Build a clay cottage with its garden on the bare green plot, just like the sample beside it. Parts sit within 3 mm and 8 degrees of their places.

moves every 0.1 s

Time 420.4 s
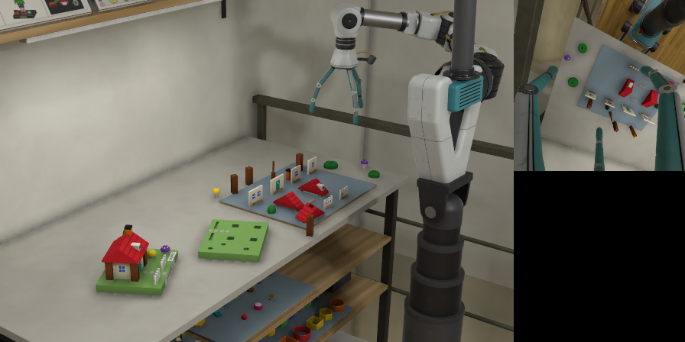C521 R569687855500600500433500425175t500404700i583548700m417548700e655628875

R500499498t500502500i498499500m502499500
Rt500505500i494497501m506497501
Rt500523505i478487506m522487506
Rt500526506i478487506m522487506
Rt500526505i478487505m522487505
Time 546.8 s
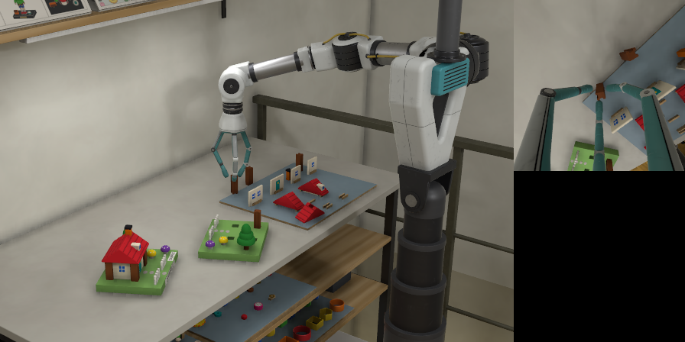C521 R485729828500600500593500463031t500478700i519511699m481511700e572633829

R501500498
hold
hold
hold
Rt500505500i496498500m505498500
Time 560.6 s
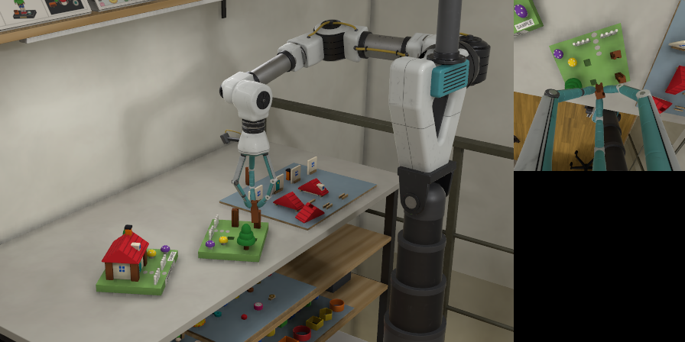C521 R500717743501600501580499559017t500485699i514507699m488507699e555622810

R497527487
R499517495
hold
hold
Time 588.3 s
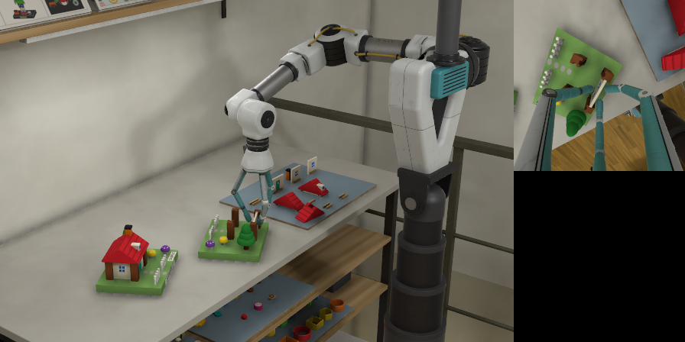C521 R503728750499600501599501483025t500480700i516509699m484510699e557624813

R510470525500501500500
R518473545500502500500
R524480561500504500500
R527486569500506499500
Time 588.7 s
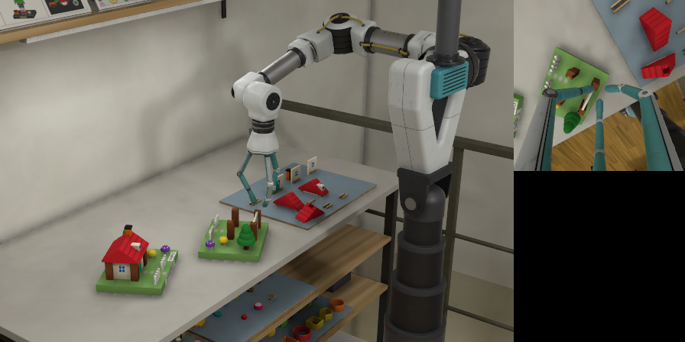C521 R506720759499600501598501482025t500481700i517510699m484510699e566618824

R529492572500507499500
R529494572500508499500e552492542
R529496572500510499500
R529497572500511499500
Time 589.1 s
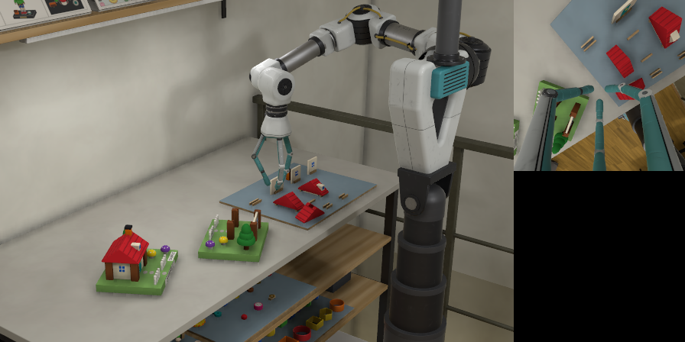C521 R517717787499600500596501472025t500481700i517510699m484510699e583615839

R529499572500511499500
R529500572500511499500
R529500572501512500500
R529500572501512500500e552500518
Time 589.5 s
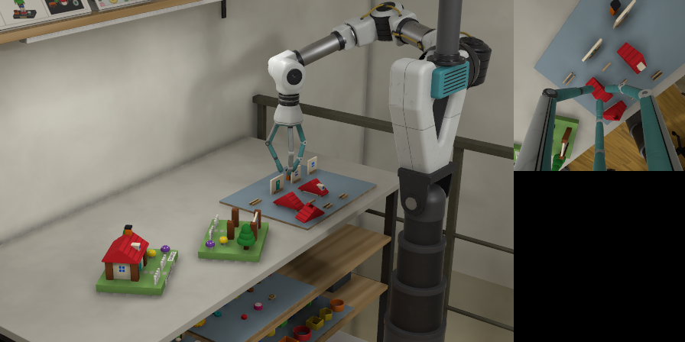C521 R526717813500600500591500459025t500481700i517510699m484510699e603615849

R529501572501512500500e549502515
R528503572500511499500e546503512
R529505572500510499500e542506510
R529506572500509500500
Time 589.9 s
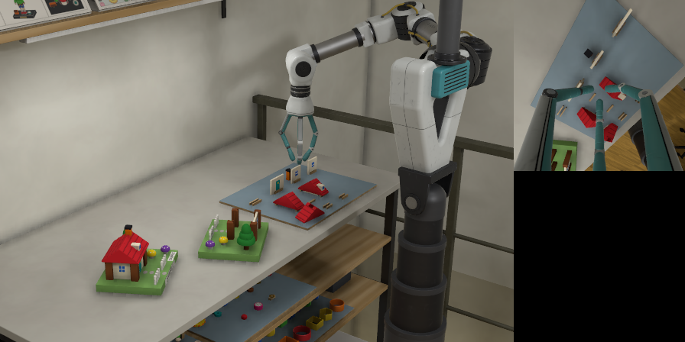C521 R536718838500600500585500447025t500481700i517510699m484510699e619616854

R528507571501508500500
R527511566501506500500
R523515558501504500500
R518517545
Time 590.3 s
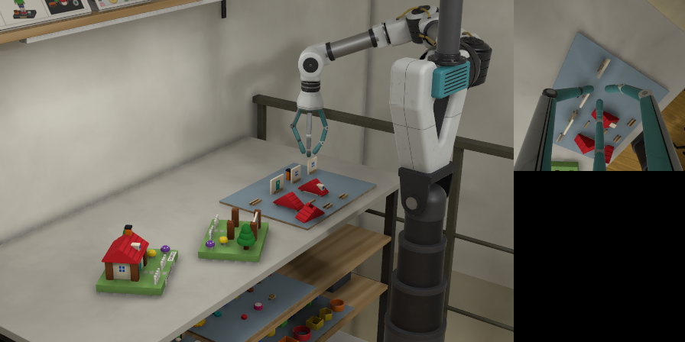C521 R545722861500600500581500441025t500481700i517510699m484510699e629619855

R512518529
R507514515501501500500
R503509505
hold
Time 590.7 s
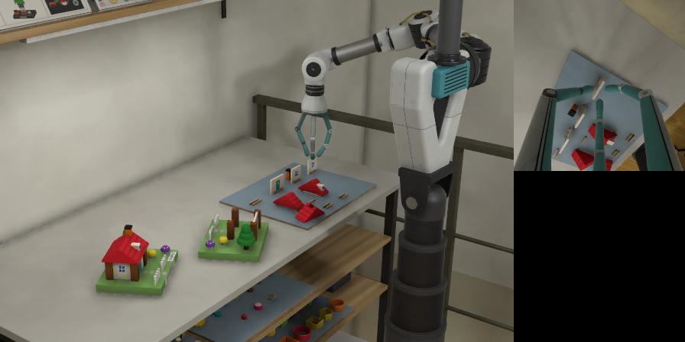C521 R548728869500600500580500440025t500481700i517510699m484510699e631623855

hold
hold
R499503499
R499508499500499500500
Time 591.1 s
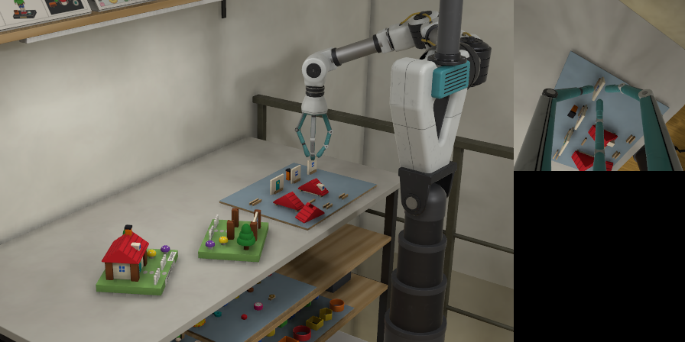C521 R548729870500600500580500440025t500481700i517510699m484510699e631623855

R500512499
R500511498
R500507499
hold
